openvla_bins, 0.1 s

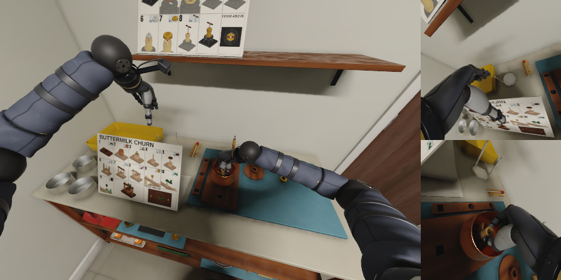R 64 141 670, -1 78 63, -56 -53 64, 8, tips 15 31 124, 16 64 125, 6 45 63, -10 43 56, -22 41 51. L -210 -95 506, 0 78 63, 15 62 -77, 96, tips 15 12 123, 21 -106 124, 4 -106 125, -13 -107 122, -28 -104 102. Base. Camera 648, 0 -78 -63

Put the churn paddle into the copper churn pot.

128 130 130 128 128 128 0 128 128 128 128 128 128 128 128 128 128 128 128 128 128 128 128 128 128 128 128 128 255 128 128 128 128 128 128 128 128 128 128 128 128 128 128 128 128 128 128
